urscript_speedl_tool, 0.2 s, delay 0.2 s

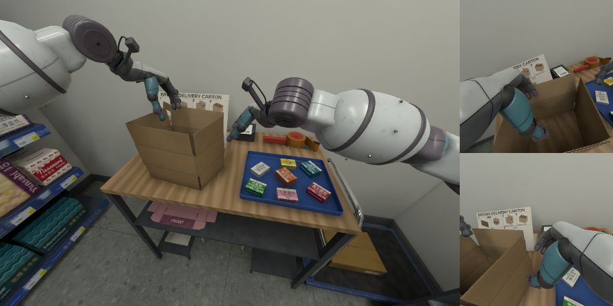R 17 281 489, -61 77 19, 31 1 95, 63, tips 21 17 153, 30 99 155, 6 100 154. L -220 218 540, 27 96 -5, -21 0 -98, 82, tips 21 -4 153, 30 -106 154, 6 -108 154. Base. Camera 534, 0 61 79, 100 0 0

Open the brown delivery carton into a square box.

speedl(in_tool([0.000, 0.000, 0.000, 0.00, 0.00, 0.00]), a=5) # right
rq_move(121) # right
set_thumb([0.000, 0.000, 0.000]) # right
set_index([0.000, 0.000, 0.000]) # right
set_middle([0.000, 0.000, 0.000]) # right
speedl(in_tool([-0.189, -0.001, -0.067, -0.02, 0.40, 0.00]), a=5) # left
rq_move(128) # left
set_thumb([0.000, -0.004, 0.000]) # left
set_index([0.000, 0.008, 0.000]) # left
set_middle([0.000, 0.005, 0.000]) # left
set_base([0.000, 0.000, 0.00])
